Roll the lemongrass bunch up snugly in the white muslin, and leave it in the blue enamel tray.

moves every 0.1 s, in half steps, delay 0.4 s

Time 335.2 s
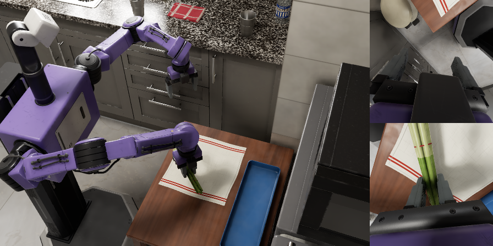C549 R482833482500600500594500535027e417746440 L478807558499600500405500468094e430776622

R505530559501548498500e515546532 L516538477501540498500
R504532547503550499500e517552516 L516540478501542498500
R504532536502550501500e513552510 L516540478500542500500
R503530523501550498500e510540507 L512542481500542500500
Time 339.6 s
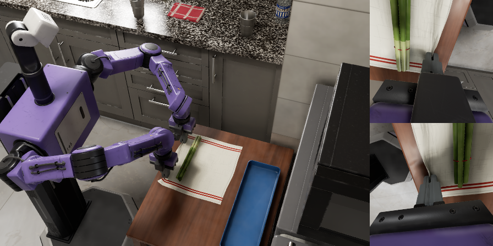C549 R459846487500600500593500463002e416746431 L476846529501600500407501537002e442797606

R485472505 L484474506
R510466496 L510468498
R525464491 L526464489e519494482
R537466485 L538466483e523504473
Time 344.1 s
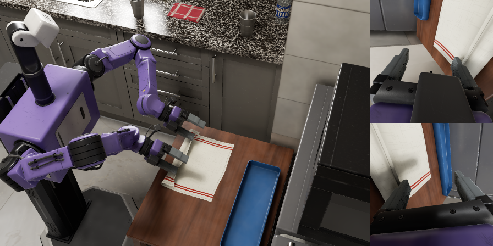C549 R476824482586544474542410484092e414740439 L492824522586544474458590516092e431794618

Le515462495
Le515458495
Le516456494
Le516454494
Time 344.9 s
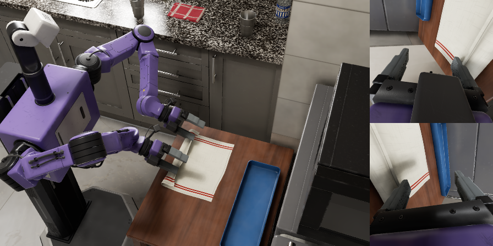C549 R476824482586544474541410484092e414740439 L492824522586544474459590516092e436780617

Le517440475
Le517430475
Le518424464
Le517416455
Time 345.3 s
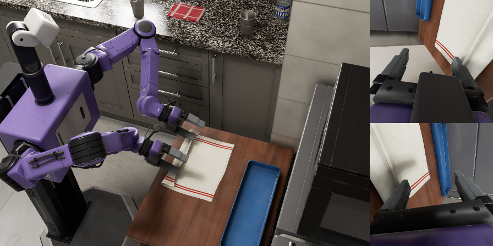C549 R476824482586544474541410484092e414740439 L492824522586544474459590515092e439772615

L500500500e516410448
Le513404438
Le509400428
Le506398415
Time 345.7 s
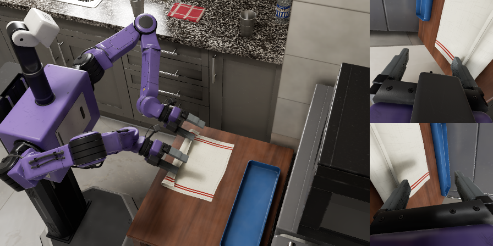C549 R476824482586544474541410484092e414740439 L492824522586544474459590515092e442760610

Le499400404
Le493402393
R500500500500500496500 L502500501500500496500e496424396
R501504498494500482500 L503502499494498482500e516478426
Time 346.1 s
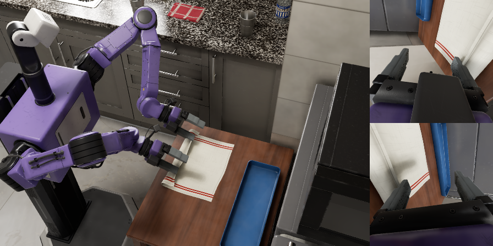C549 R476824482586544474541410484092e414740439 L492824522586544474459590515092e443745599

R503508499489500474500 L503506499492498473500
R504514502490498476500 L502516501492498477500
R503516503 L502520501495500485500
R499514502
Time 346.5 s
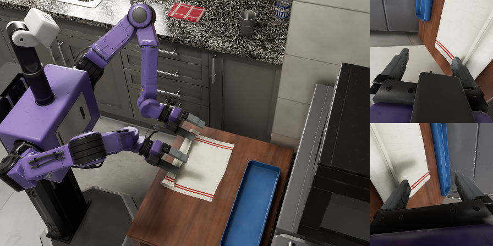C549 R476824482587543474540410484092e414740440 L492824522587543474460590515092e443732583

R498508499501500498500
hold
hold
R500502500
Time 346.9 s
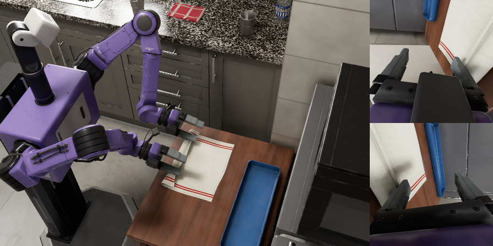C549 R477826482591531473529405489092e415743448 L493826522591531473471595511092e448739581

hold
R514506493 L514504493
R535510484 L534508486
R564514473 L563514475
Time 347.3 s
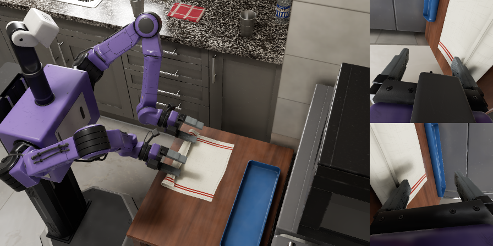C549 R477827482591531473528405488092e416743448 L493827522591531473472595512092e449739581

R587520463 L587518465
R602524459500500500503 L602522459499500502503
R610522456500500500500 L610522456
R602522461 L600520460
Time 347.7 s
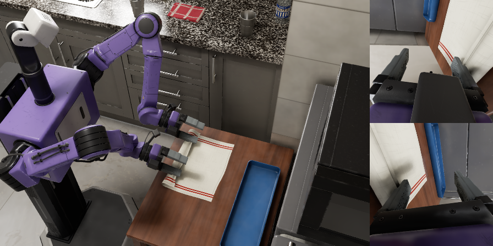C549 R479827481591530473528405488091e416744446 L495827521591530473472595511092e450740579

R590520462 L589520464
R572522470 L570520473
R550512480 L549512482
R526502489 L526500489
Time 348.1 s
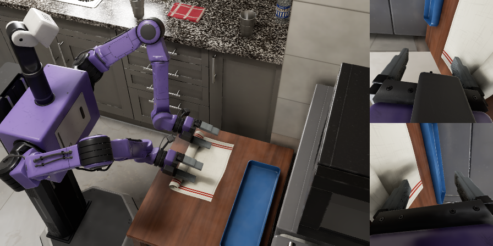C549 R495829475591531473529405488091e419750441 L511830514591531473471595511091e452742572

R512482497 L510482496
R482466507 L482464507
R447452523 L445450522
R416454534 L416454534
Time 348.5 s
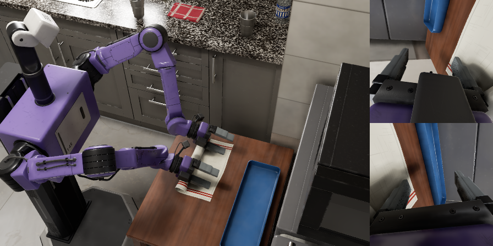C549 R506832470591532473530405488092e420755438 L522832510591532473470595511093e454745567

R406466538 L406466538
R427492528 L428492530501500498500
R458516517 L460516518
R485524505 L487524505
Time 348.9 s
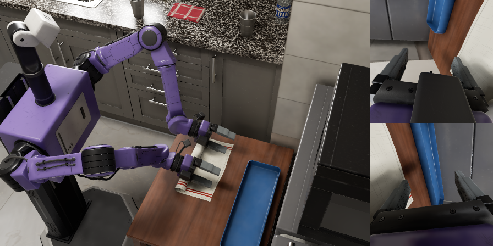C549 R503827472591531473529405488093e418749439 L519827511591531473471595511094e451739571

L496520500
L498508499
hold
hold
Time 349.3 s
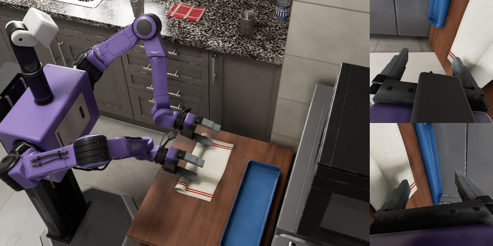C549 R492825476591531473529405488093e417746442 L507825516591531473471595512094e450739575

hold
hold
hold
R516506494 L516504494
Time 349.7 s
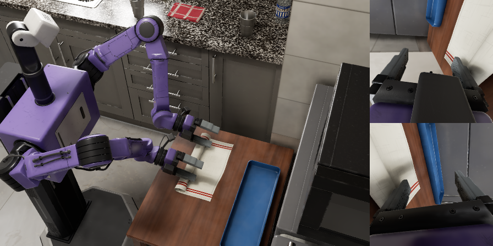C549 R491827476591531473529405488093e417746442 L507827516591530473472595512094e450739575

R537510485 L537510485
R563516475 L561514474
R579518468 L579518468
R589520464 L587520465
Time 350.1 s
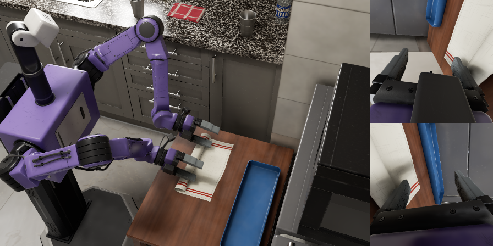C549 R491827476591531473529405488093e417747442 L507827516591531473472595512093e450739575

R592520463 L591518465
R585520464 L583518468
R572520468 L573518472
R553516477 L554514480
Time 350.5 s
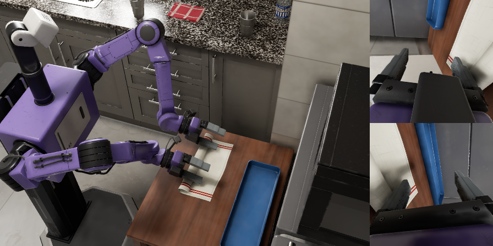C549 R501829473591531473529405488092e419752439 L516829512591531473472595512093e453742570

R532506485 L533506488
R518496493 L518494493
R505478498 L505478498
R471460512 L470460513e482462516
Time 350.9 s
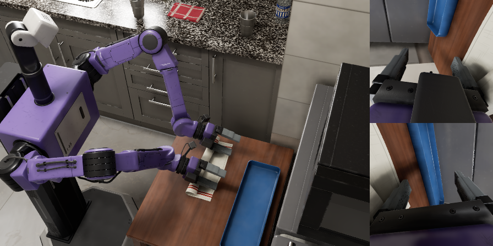C549 R514831467591532473530405488092e421758437 L529831507591531473471595512092e455746564

R434450526 L434452528
R411460536 L413460537
R413476535 L414476533
R442502523 L442502523
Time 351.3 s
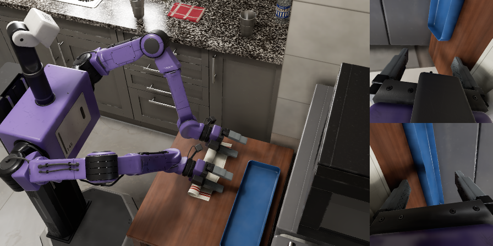C549 R517830466591531473529405488093e420757437 L533830505591531473471595512094e454745563

R471522512 L471520512
R490524502 L491524505
hold
hold
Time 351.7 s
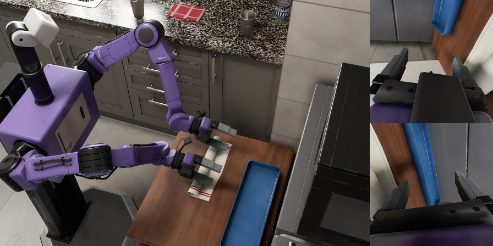C549 R504824471591531473529405488093e418748438 L520824511591531473471595512094e450738570

R497504501
hold
hold
R520508493 L519506491
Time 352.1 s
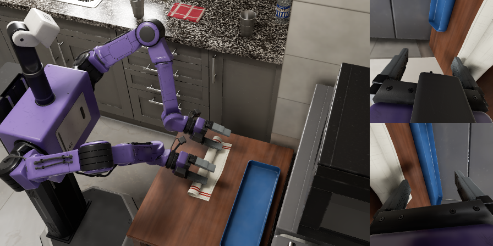C549 R502826472591531473528405488093e418750439 L518827512591531473472595512093e451740570

R539510484 L539510484
R566516474 L566514472
R584518466 L584518466
R594524462 L592522463
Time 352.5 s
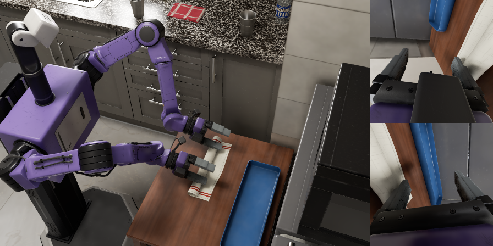C549 R502827472591531473528405488093e418750439 L517827512591530473472595511093e451740570

R594524462 L594522462
R587526463 L587524465
R576524469 L576522469
R548516479 L547516481
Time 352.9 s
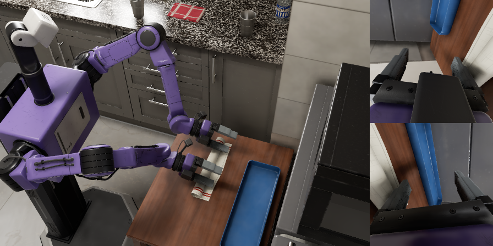C549 R511828468591531473528405488092e420756437 L527828508591530473472595512092e454744564

hold
hold
L503504499
hold
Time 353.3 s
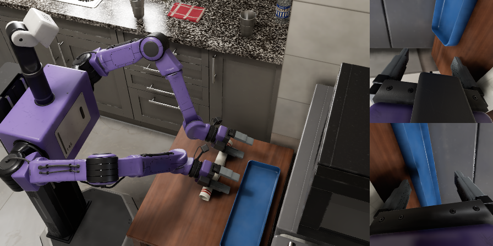C549 R525830463591532473529405488092e422764437 L541830502591531473471595512093e456750558

hold
hold
R503494499503500512500 L502494501503502512500
R501484498508502527495 L499482502508502527495
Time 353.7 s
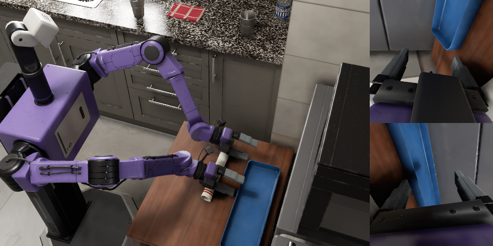C549 R526831462591532473529405488093e422764437 L542831502591531473471595512093e456750557

R490474502511502540500 L490474504513502540500
R476468510514502543495 L475470507516504544489
R461474516516502544500 L460476511515504546500
R455484518516502544494 L454484517515504546494
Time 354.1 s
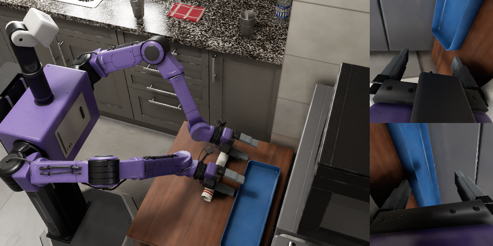C549 R526831462590535473532406487091e421763436 L542831502590535473468594513094e455747557

R450496520515502546500 L449496517515502546500
R448504519515502547495 L448502519515502546495
R446508520515502547500 L446506520515502546500
R446510519516502544500 L448506519514502543500e438496391
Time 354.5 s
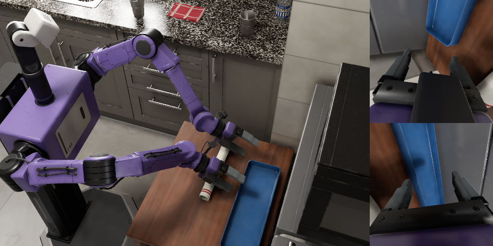C549 R523826463579557475553418480077e419756432 L539827503578557475447582521077e447734550

R461510516510502533500 L463504515510500533500e460504431
L479504508507500518500e484502471
R491504507502500510495 L491504507504500510495e499500497
R483508508506502516500 L481510509506500516500e499504493
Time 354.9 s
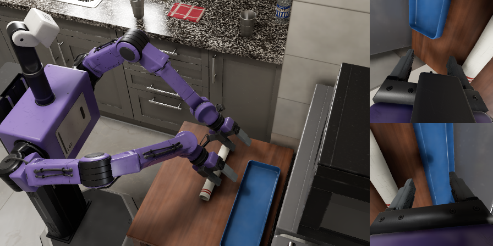C549 R515827466561577480572436473072e418754430 L530827506561577480429564528072e435729532

R467516512510502528495 L467516512510502528495
R454524515514504539500 L454526515514502539500
R452530516514502545500 L454530517515502546500e507524479
R455538518515502546500 L455538518515502546500e520534484
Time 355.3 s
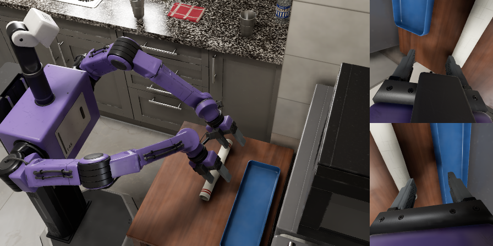C549 R511828468552584483578446470067e418754430 L527827508552584483422554530067e433729529

R462540517514502545500 L462540517514502545500
R476530511510502533500 L473532512510502533500
R487516505
hold
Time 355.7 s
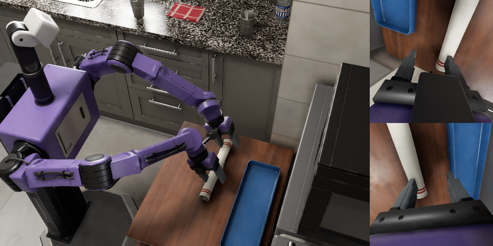C549 R504831470533594488587465466062e420758431 L520831510533594488413535534062e434732525

R496500500502500501500
hold
R500500500
hold
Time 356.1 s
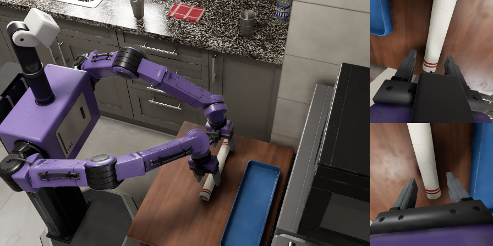C549 R500836472516598493591483463062e421762434 L516836512516598493409518537062e437736524

R503510499 L503510499
R503526499 L505526498
R503540499500502500495 L508540497500502500495
R505542498 L508542497
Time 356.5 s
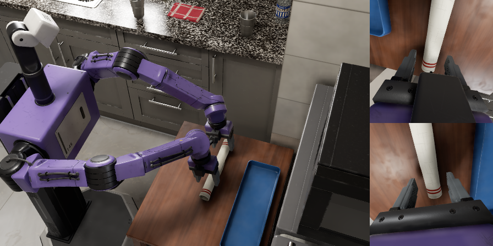C549 R500836472516599494591483463062e421762434 L516836512516598493409517537062e437736524

R505534498500502500489 L505532498500502500489
R503522499 L503522499
hold
R500504500
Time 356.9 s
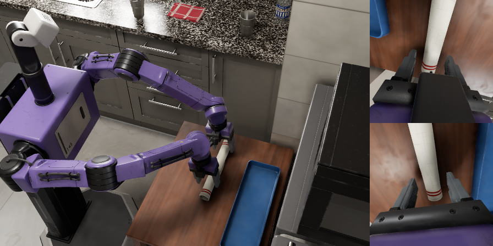C549 R500840472516599494591483463057e422765435 L516840511516598493409517537057e439740524

hold
R500502500500500500483 L500502500500500500482
hold
L500500500
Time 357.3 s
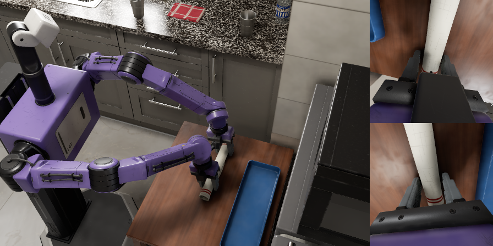C549 R501844472516599494591483462046e422767435 L517844511516598493409517538046e440742524

hold
R500500500500500500493 L500500500500500500494
R500500500500500500504
hold
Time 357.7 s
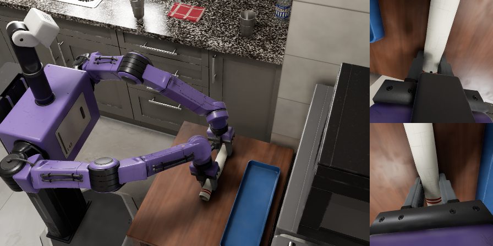C549 R501844472516598494591483462033e422767435 L517844511516598493409517538033e440742524

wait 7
R506464492497500497506 L508464492500500496506
R517430481497500492500 L516430483498500490500e478468500
R536408461493498482500 L534408462494498482500e476464501
R553412442490498476500 L548412444490498476500e485476500
R569436425488498471500 L566436426488498471500e498502495
R581458413488498471500 L578458414487498469500e508522491
R587478407487498469500 L585478408487498469500
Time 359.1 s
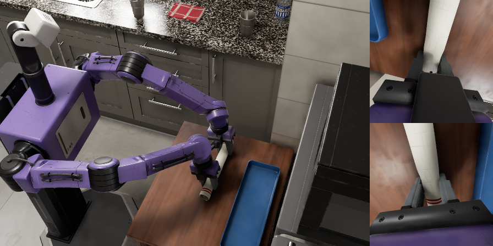C549 R502838470518598492590480462033e421762434 L519838510518598493410520538033e437738524

R588488405487496469500 L586488406485498468500
R588494405487498469500 L584494405485498468500e526568481
R586498404487496469500 L583498407486496466500
R587504407487498469500 L585502408486496466500
